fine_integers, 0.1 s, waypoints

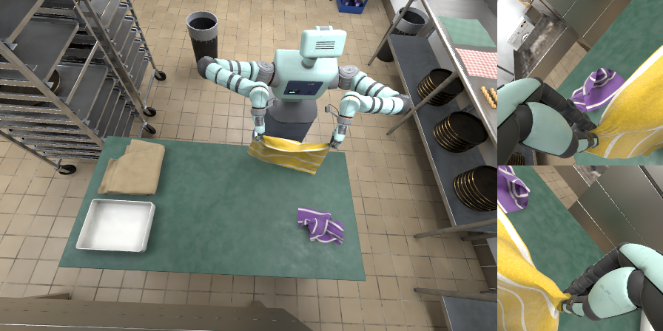R 466 -260 282, 1 0 -100, 100 2 1, 0, tips 12 32 105, 18 43 106, 4 42 106. L 498 80 281, 1 0 -100, -99 13 -1, 0, tips 13 -32 105, 18 -43 106, 5 -42 105. Base. Camera 1022 -376 1147, -43 7 -90, 2 100 7
46613,-25957,28224,22028,22370,97,0,1226,3215,10546,1781,4295,10571,371,4153,10600,49772,7992,28089,-20742,23525,-140,0,1251,-3245,10464,1775,-4283,10558,476,-4205,10546,0,0,0

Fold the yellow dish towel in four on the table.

46088,-26362,29656,21927,22467,42,0,1498,5594,9559,1625,2708,9811,401,3390,10160,48323,8051,29548,-21409,23036,-102,21,1502,-5332,9592,1618,-2821,9883,443,-3556,10211,4,-9,3
